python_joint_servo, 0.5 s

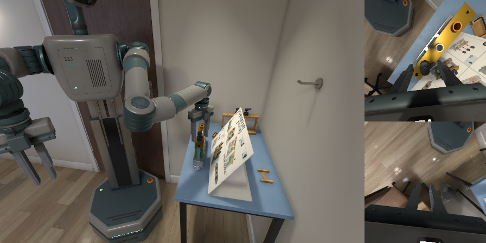R joints 90 24 -89 102 -89 91 -123, 582 -58 1066, 0 0 -100, -36 93 1, 26. L joints 73 -7 102 133 -68 -92 -106, 303 507 924, 0 0 -100, -37 93 0, 74. Torso joints 800. Base. Camera 1012 246 1431, -85 20 -48, 23 97 -1
right.servo_j([1.577, 0.415, -1.546, 1.775, -1.561, 1.590, -2.146])
right.gripper.move(0.026)
left.servo_j([1.280, -0.118, 1.775, 2.320, -1.195, -1.599, -1.847])
left.gripper.move(0.074)
torso.move(0.800)
base.move(0.000, 0.000, 0.000)

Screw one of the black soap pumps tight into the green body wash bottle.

left.servo_j([1.429, -0.079, 1.899, 2.320, -1.232, -1.426, -0.734])
